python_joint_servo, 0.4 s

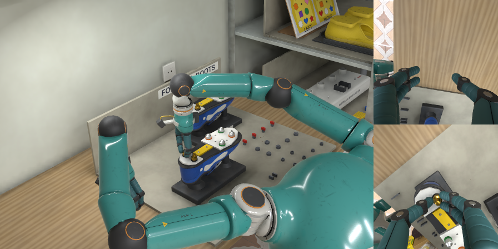R joints 149 9 -80 47 -69 99 -92, 481 183 172, 4 -2 -100, 96 -29 4, 11, tips 0 -13 146, 12 15 147, -12 15 147. L joints 141 122 -83 114 -68 112 49, 349 458 177, 0 -1 -100, 91 41 0, 62, tips 0 40 145, 12 -39 146, -12 -39 147. Torso joints 332. Base. Camera -741 850 1076, 76 -42 -50, -51 -86 -5
right.servo_j([2.600, 0.164, -1.397, 0.827, -1.198, 1.730, -1.603])
right.gripper.move(0.011)
right.move_thumb(0.000, -0.013, 0.146)
right.move_index(0.012, 0.015, 0.147)
right.move_middle(-0.012, 0.015, 0.147)
left.servo_j([2.468, 2.137, -1.445, 1.983, -1.182, 1.958, 0.856])
left.gripper.move(0.062)
left.move_thumb(0.000, 0.040, 0.145)
left.move_index(0.012, -0.039, 0.146)
left.move_middle(-0.012, -0.039, 0.147)
torso.move(0.332)
base.move(0.000, 0.000, 0.000)

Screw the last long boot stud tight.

right.servo_j([2.602, 0.161, -1.402, 0.821, -1.193, 1.731, -1.538])
right.gripper.move(0.000)
right.move_thumb(0.000, 0.007, 0.135)
right.move_index(0.012, -0.002, 0.140)
right.move_middle(-0.012, -0.003, 0.140)
left.gripper.move(0.063)
left.move_thumb(0.000, 0.041, 0.145)
